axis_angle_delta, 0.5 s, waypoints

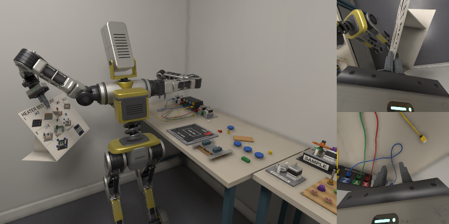R 379 -402 131, 28 -17 -95, 59 81 3, 34. L 219 420 220, -39 -33 -86, 44 75 -49, 3. Base. Camera -1132 318 573, 84 -43 -32, -46 -89 0

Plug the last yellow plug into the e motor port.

right position: 5.8 8.5 -2.9; rotation: -0.09 -0.09 0.99 25.9
left position: 0.0 0.0 0.1; rotation: -0.87 0.50 0.03 0.3; gripper: 0.0
base: 0.0 0.0 0.0
